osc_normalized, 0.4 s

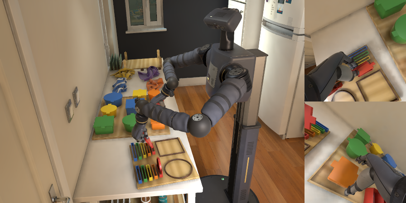R 420 -133 92, 0 0 -100, 100 -6 0, 96, tips 15 -10 123, 21 104 125, 4 104 126, -12 105 122, -28 103 103. L 515 151 112, -50 -23 -83, -85 -5 53, 0, tips 15 -42 124, 23 -54 125, 6 -54 125, -10 -42 56, -22 -41 51. Base. Camera 563 1279 894, -7 -89 -45, -99 11 -5

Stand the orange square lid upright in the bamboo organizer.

[-0.004, 0.002, -0.133, 0.000, 0.000, 0.000, -1.00, 0.000, 0.000, 0.000, 0.000, 0.000, 0.000, 0.000, 0.000, 0.000, 0.000, 0.000, 0.000, 0.000, 0.000, 0.000, -0.042, 0.001, -0.076, -0.001, -0.007, 0.000, 1.00, 0.000, 0.000, 0.000, 0.000, 0.000, 0.000, 0.000, 0.000, 0.000, 0.000, 0.000, 0.000, 0.000, 0.000, 0.000, 0.000, 0.000, 0.000]
